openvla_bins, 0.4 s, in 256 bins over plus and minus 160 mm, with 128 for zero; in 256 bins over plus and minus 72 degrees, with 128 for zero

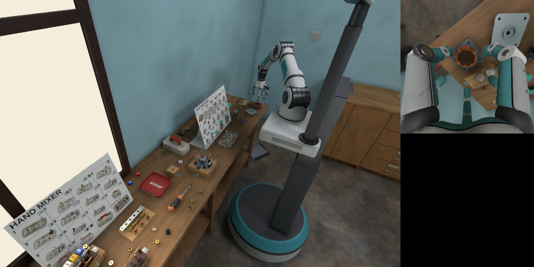R 498 -321 1855, -2 80 60, -89 -28 35, 98, tips 0 -57 147, 54 -17 147, 33 46 147, -34 46 147, -54 -17 147. Base. Camera 958, 2 -80 -60

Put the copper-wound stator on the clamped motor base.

127 144 141 128 128 128 158 128 128 128 128 128 128 128 128 128 128 128 128 128 128 128 128 128 128
